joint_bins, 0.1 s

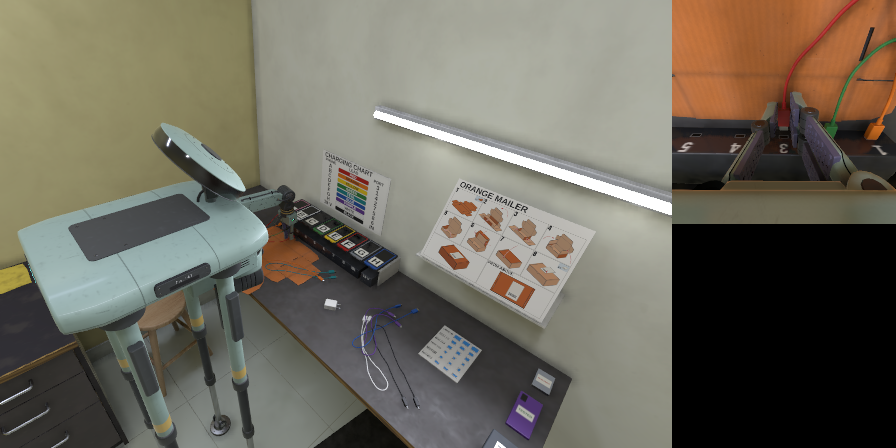R joints -82 90 90 90 -90 -85 -9, 697 336 795, 9 0 -100, -2 100 0, 15. Torso joints 619. Base. Camera -204 -777 1808, 63 56 -55, 70 -71 8

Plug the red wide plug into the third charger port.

131 128 128 125 128 128 130 0 128 128 128 128
